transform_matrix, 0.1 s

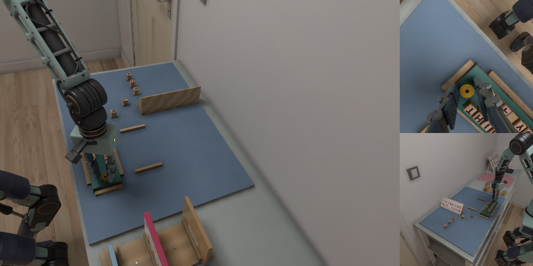R 375 -145 77, 0 -1 -100, -87 50 -1, 28. Base. Camera 351 -670 781, 37 59 -72, 90 -42 11
matrix: -0.498 -0.867 -0.001 0.375 -0.867 0.498 -0.014 -0.145 0.013 -0.006 -1.000 0.077; gripper: 0.028
base: 0.000 0.000 0.000

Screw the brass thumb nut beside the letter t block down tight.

matrix: -0.131 -0.991 -0.004 0.378 -0.991 0.131 -0.003 -0.140 0.003 0.004 -1.000 0.078; gripper: 0.001
